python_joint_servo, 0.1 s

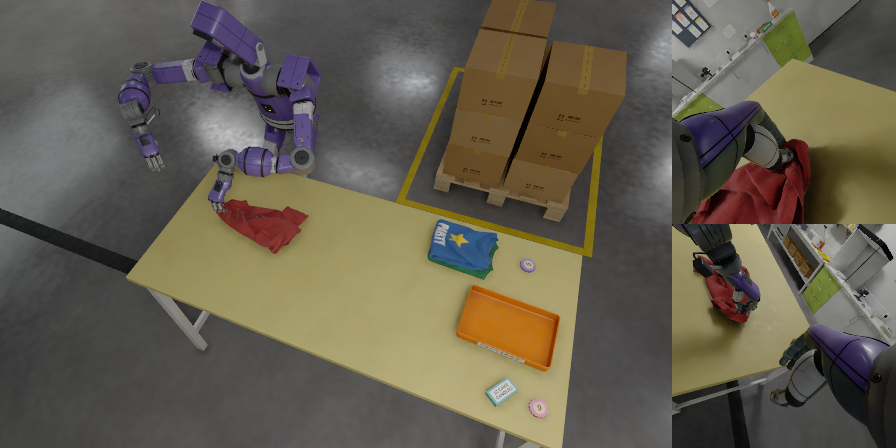R joints 106 73 -72 109 95 -65 -10, 487 -269 205, -5 -5 -100, 72 69 -7, 41, tips 15 19 124, 21 74 126, 4 75 125, -12 75 121. L joints 85 25 -78 106 27 -81 68, 517 -9 56, 2 0 -100, -99 17 -2, 0, tips 18 -42 123, 16 -58 126, 4 -54 125, -12 -49 122. Torso joints 421. Base. Camera 1372 909 1432, -54 -25 -80, -36 93 -5
right.servo_j([1.842, 1.280, -1.257, 1.905, 1.650, -1.141, -0.170])
right.gripper.move(0.041)
right.move_thumb(0.015, 0.019, 0.124)
right.move_index(0.021, 0.074, 0.126)
right.move_middle(0.004, 0.075, 0.125)
right.move_ring(-0.012, 0.075, 0.121)
left.servo_j([1.487, 0.434, -1.354, 1.853, 0.468, -1.411, 1.188])
left.gripper.move(0.000)
left.move_thumb(0.018, -0.042, 0.123)
left.move_index(0.016, -0.058, 0.126)
left.move_middle(0.004, -0.054, 0.125)
left.move_ring(-0.012, -0.049, 0.122)
torso.move(0.421)
base.move(0.000, 0.000, 0.000)

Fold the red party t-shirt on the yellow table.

right.servo_j([1.842, 1.276, -1.260, 1.904, 1.647, -1.150, -0.175])
right.move_thumb(0.014, 0.018, 0.124)
right.move_ring(-0.012, 0.076, 0.122)
left.servo_j([1.470, 0.378, -1.369, 1.789, 0.453, -1.393, 1.185])
left.move_thumb(0.019, -0.069, 0.109)
left.move_index(0.020, -0.036, 0.117)
left.move_middle(0.004, -0.046, 0.121)
